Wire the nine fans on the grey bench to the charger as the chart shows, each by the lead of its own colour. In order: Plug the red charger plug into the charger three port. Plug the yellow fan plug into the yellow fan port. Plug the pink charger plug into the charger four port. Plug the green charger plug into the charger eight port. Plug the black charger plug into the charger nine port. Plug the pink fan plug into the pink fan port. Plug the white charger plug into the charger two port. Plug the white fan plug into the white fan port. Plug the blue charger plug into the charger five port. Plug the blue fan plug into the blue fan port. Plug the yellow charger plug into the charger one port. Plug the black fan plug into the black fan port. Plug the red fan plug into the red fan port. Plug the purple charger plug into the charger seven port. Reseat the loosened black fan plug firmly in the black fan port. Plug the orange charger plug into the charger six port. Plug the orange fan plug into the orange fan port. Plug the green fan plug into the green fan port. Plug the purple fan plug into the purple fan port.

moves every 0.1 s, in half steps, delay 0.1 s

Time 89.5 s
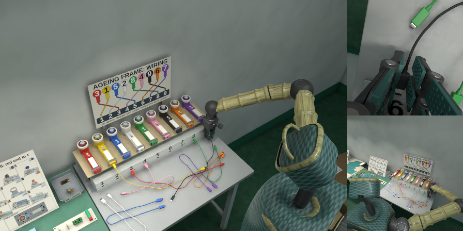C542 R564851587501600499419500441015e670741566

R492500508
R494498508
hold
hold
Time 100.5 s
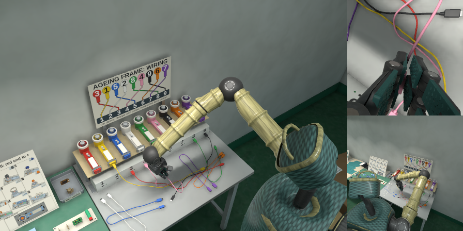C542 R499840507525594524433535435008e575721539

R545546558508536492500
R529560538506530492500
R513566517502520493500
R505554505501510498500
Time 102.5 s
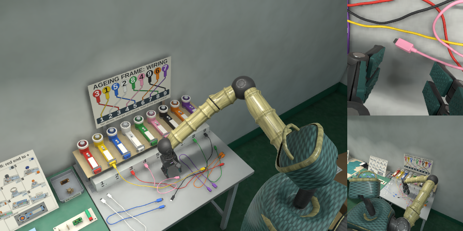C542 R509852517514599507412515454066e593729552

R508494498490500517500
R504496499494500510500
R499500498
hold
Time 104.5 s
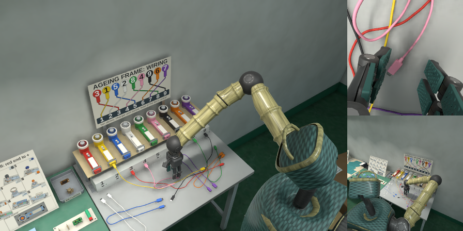C542 R511851516500600500459500591050e599721553

R502502493500538500500
R503502489500520500500
R502500491500508500500
hold
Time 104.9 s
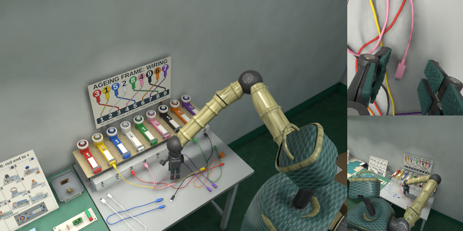C542 R511852514500600500483500599050e598720552

hold
R499510502501500502476
R497522503
R497526503502498499500
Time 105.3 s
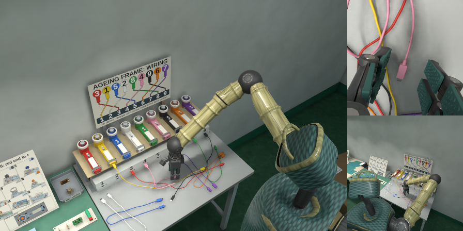C542 R511853514499600500484500599049e598720552

R498526501
R499522498
R500516500
hold
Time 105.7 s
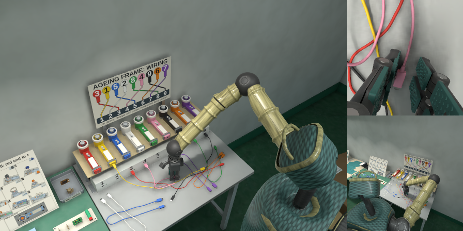C542 R511859514500600501483499599026e595724552

R500502500
R500500500500500500474
hold
hold
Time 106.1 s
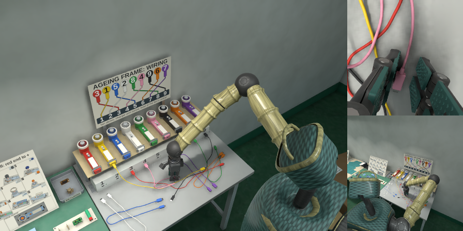C542 R511859515500600501483499599023e595724552

hold
hold
hold
R493488498
R484476496
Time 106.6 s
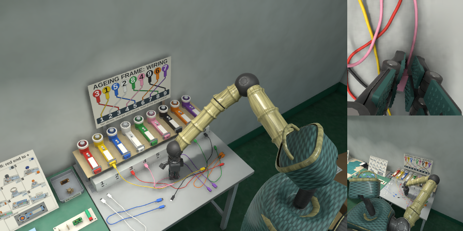C542 R511859515500600501483499599012e595724552

R476468494
R473464493500496500500
R482450497500482500500
R494436500500464500500
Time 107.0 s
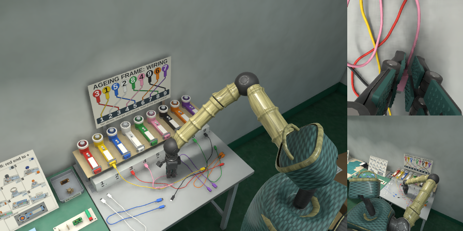C542 R505852514500600501480499598012e595720550

R499430498500444500500
R502432499499428498500
R502434508499422498500
R502436516499422498500
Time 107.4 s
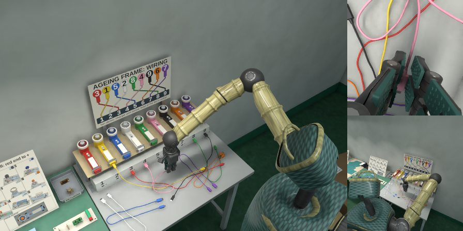C542 R505838514499600500444499583012e600717551

R508444529500422500500
R513454540500422500500
R516468551499422498500
R517480560499422498500
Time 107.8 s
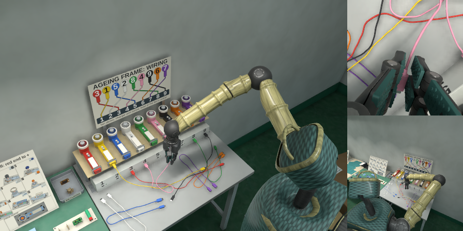C542 R508824521499600500404499530012e613717556

R518492564500422500500
R518498564502422499500
R516502564502422499500
R510508566502428499500
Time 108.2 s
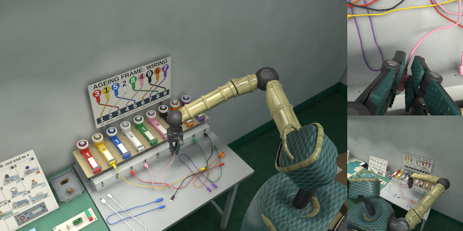C542 R511823534500600499403500478012e620721559

R500516568502450499500
R492522567500474500500
R486522547500488500500
R487516527
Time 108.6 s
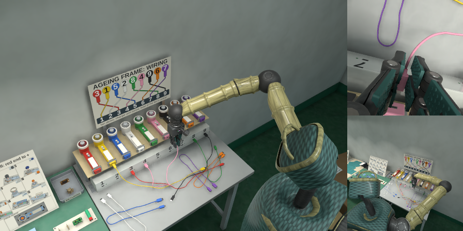C542 R511827550500600499419500442012e623728562

R493506510
hold
hold
R499500498
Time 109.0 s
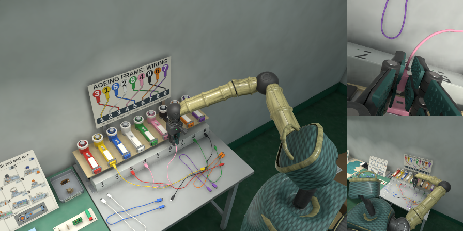C542 R510828553500600500419500441012e622729562

hold
hold
R499498498
R498498499
hold
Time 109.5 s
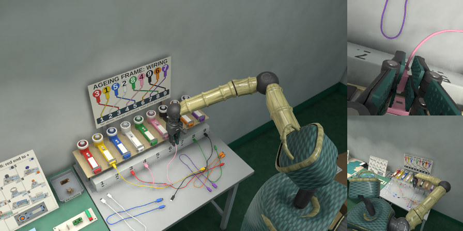C542 R510828553500600500419500441012e622729562

hold
hold
R496500501502500499500
R488500503502500501500
R487500504502500501500
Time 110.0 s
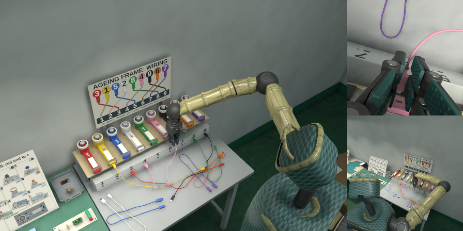C542 R509828553500600500419500441012e621729562

R489500505
R491500505
R493500504
R495500505
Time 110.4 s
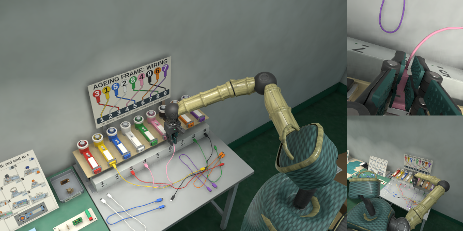C542 R506828554500600501419500441012e619729561

R496498507
R494498508
R492498508
R494498508
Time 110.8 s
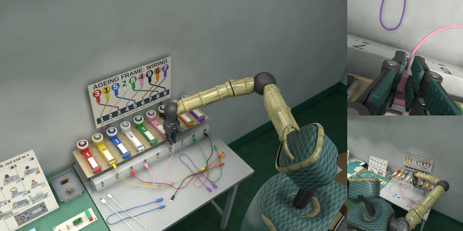C542 R506828555500600501419500441012e618729561

R493500506502500501500
R495500505
hold
hold
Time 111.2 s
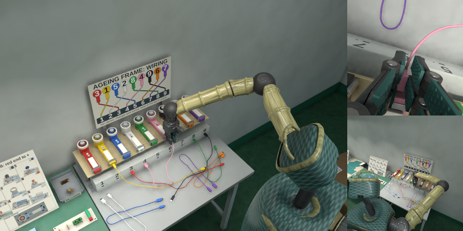C542 R505828556500600501419501441012e618729561

R494498508
R491498511
R491500513
R491500511505500503500
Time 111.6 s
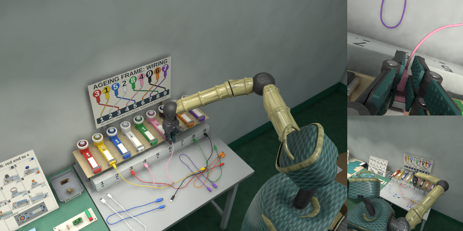C542 R505828556501600501419501441012e617730561

R491502511508500506500
R493502510509500510500
R494500508
R495498505502502501500
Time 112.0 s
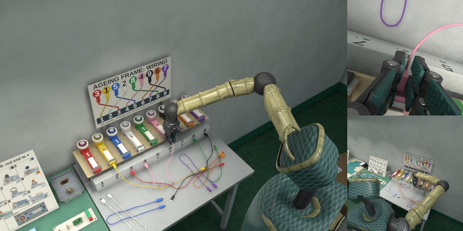C542 R505829556498600504419500441012e618729561

R498498501
R501498498500500500500
R501498498
hold
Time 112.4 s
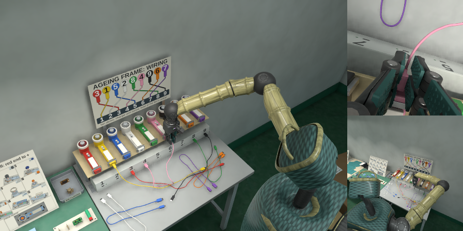C542 R505829556498600503419500441012e618729561

hold
R501498498500500500514
hold
hold
hold
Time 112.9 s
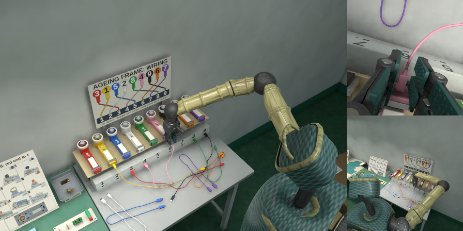C542 R505828556498600503419500441026e619729561

R501492496
R505478488
R500470477
R484472465
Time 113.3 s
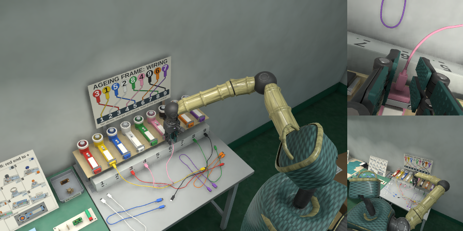C542 R506826555498600503419500441026e620727561

R461482449
R438492432499496498500
R422500422499494498500
R412504416500492500500
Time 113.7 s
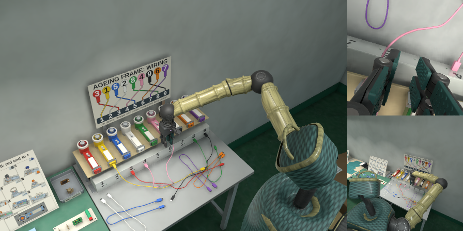C542 R496822542499600503420501440026e606725556

R409506413500490500500
R411506413498490501500
R409504411498490501503
R409506413500490500500
